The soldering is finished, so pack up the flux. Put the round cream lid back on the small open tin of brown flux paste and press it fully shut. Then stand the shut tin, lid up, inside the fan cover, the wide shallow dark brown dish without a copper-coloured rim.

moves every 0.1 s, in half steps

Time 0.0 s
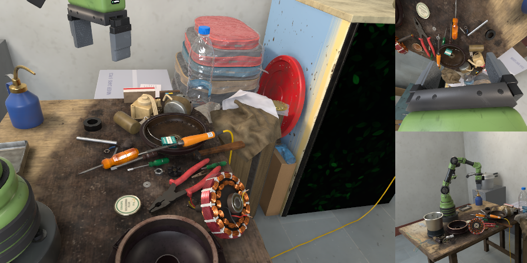C534 R458548386500600500417500556094

R500500500500500500474
R503510490497492502500
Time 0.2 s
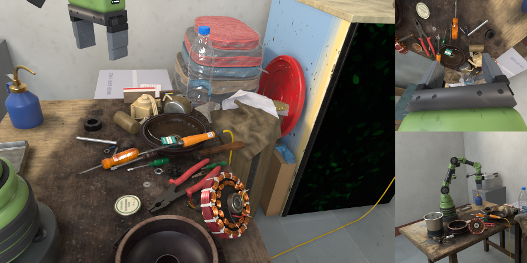C534 R458548386500600500417500555069

R508524477491480504500
R515546459487468507500
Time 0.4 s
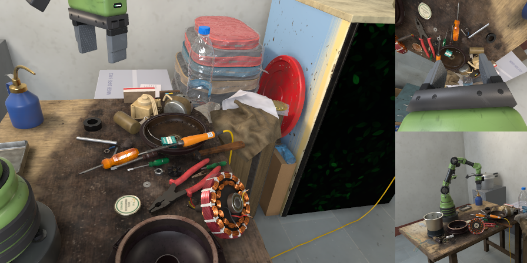C534 R458550384499600497413500550068

R521562443483460507500
R525574432481458508500
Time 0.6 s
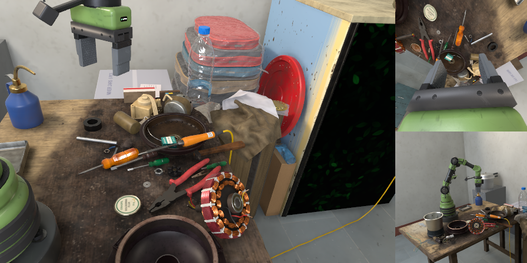C534 R460556379497600493408500540068

R529580427480456507500
R529582427479456505500
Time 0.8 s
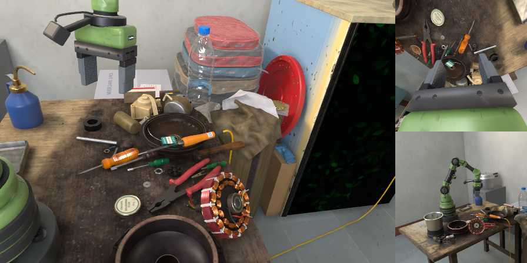C534 R463563373496599487404500528068

R529582427479456505500
R528582430480456502500
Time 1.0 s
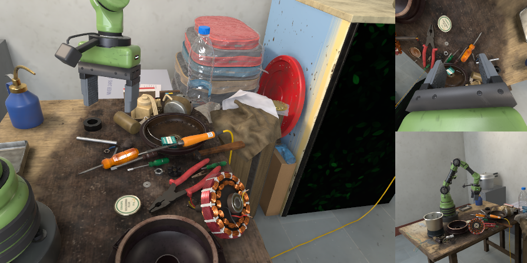C534 R465570367497598480401500515068

R530582432478454501500
R528582433479454498500
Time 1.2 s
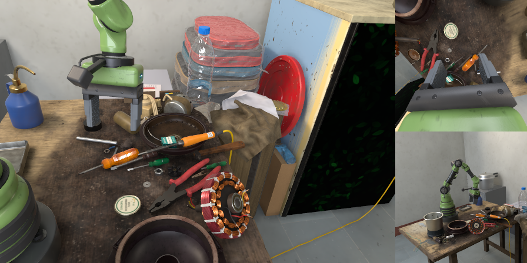C534 R467577361500597474400500502068

R529584434479454498500
R529586437480456497500
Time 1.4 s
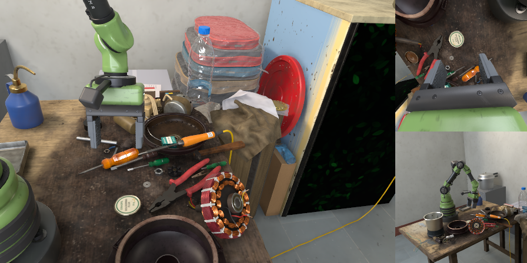C534 R470584355504595468401500488068

R528588440479456495500
R526586447479456495500
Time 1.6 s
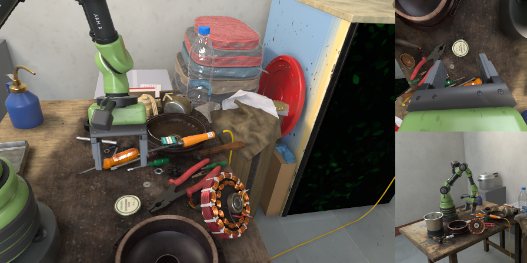C534 R472591350509593464403500476068

R521580458480456492500
R516568471483456493500
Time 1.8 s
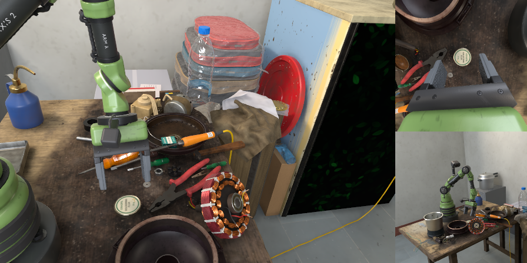C534 R474598346515590459407500464068

R510554483484458492500
R507536493488468494500
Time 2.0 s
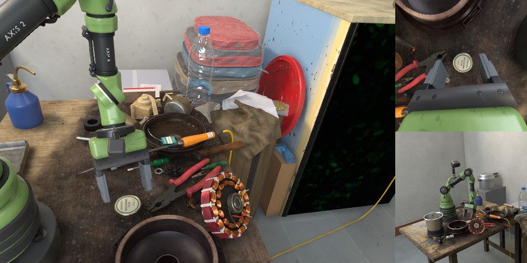C534 R475603345522588458412499453068

R503518498494482495500
R503506500
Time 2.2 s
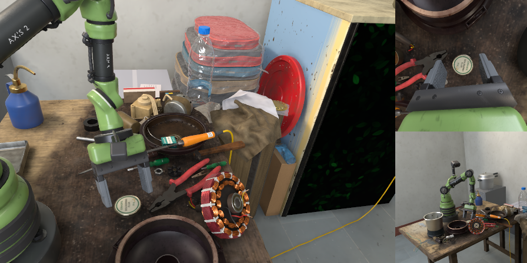C534 R475604345526587457414500448068

hold
hold
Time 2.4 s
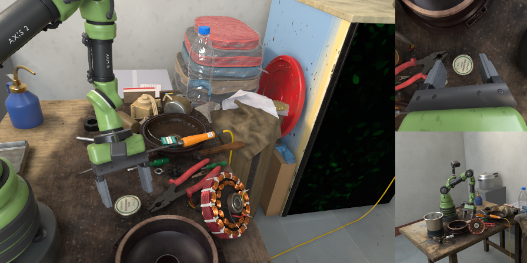C534 R475604345526587457415500448068

R500502500
R502518496
R503534493
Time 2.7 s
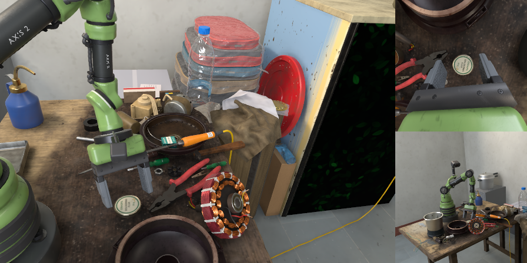C534 R475605345526587457415500448068

R503538493
R502532496
